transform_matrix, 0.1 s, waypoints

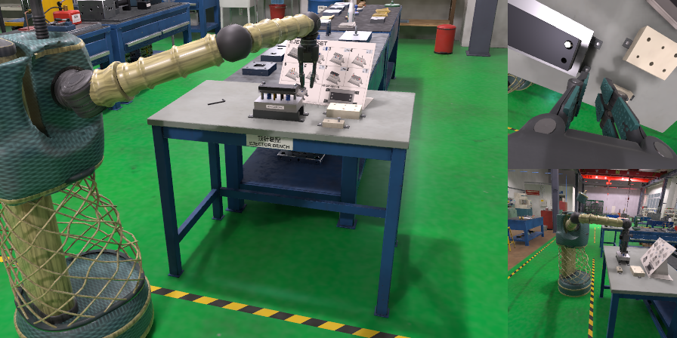R 884 -485 167, -1 1 -100, 59 -81 -2, 24. Base. Camera -621 -1765 706, 62 66 -42, 72 -69 -3
matrix: 0.810 0.586 -0.007 0.884 0.586 -0.810 0.014 -0.485 0.003 -0.016 -1.000 0.167; gripper: 0.024
base: 0.000 0.000 0.000

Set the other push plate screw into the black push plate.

matrix: 1.000 -0.019 -0.002 0.908 -0.018 -1.000 0.005 -0.580 -0.002 -0.005 -1.000 0.133
base: 0.000 0.000 -0.001
